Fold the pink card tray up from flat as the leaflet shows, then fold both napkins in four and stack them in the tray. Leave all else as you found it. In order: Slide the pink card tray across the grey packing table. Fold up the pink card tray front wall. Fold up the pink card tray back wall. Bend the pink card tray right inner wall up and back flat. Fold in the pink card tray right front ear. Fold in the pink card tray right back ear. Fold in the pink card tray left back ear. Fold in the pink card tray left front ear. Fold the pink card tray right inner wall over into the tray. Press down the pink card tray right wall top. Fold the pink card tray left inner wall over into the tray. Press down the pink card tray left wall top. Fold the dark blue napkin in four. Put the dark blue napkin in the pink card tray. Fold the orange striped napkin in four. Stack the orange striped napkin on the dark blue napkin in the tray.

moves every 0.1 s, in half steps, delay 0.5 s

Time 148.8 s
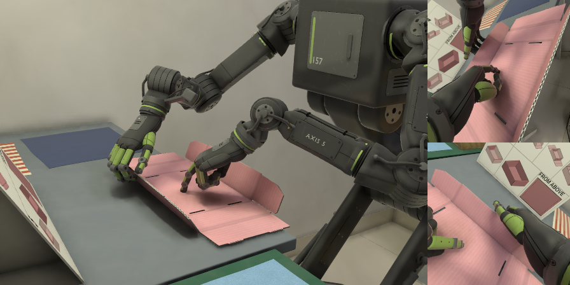C517 R467601500514599493430505429000t564596580i523581605m504584611r487578606l468568590e496573592 L503607491497600501600503491000t533422594i531390621m505460564r490463558l478462555e594579454

R516494510
R516496510 Li496505502
R512496508i500497499l500500499
R510496508
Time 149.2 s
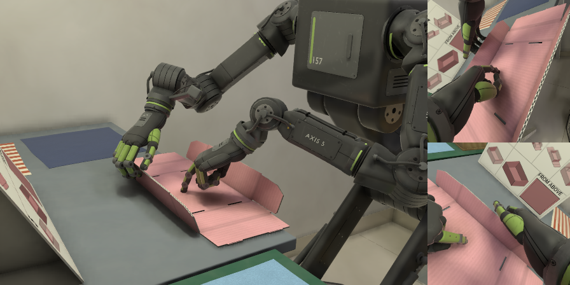C517 R469600502514599493430505429000t564596580i523581605m504584611r487578606l469568591e497573593 L503607491497600501599503490000t533422594i531390621m505460564r490463558l478462555e594579454

Ri501496499
hold
Rl500501501 Li496505502
Ri500495498
